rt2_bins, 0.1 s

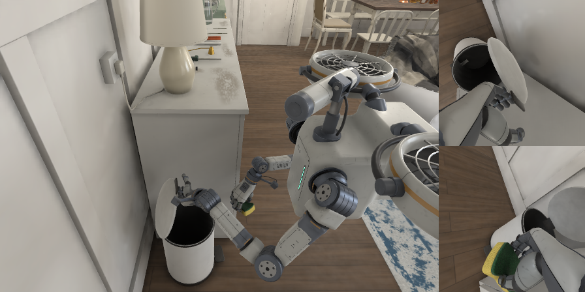R 244 -157 398, -3 -15 -99, 75 65 -12, 42, tips 16 12 125, 21 70 126, 4 68 126, -13 64 123, -27 64 109. L 502 -93 608, 34 -94 3, -25 -6 96, 50, tips 15 -14 125, 21 -80 126, 4 -79 125, -12 -80 122, -27 -82 109. Camera 384 665 1360, -2 -80 -60, -100 2 2

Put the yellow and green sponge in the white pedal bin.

0 140 135 130 128 126 124 184 128 128 128 128 128 128 128 128 128 128 128 128 128 128 128 128 128 128 128 128 128 122 128 128 128 128 128 128 128 128 128 128 128 128 128 128 128
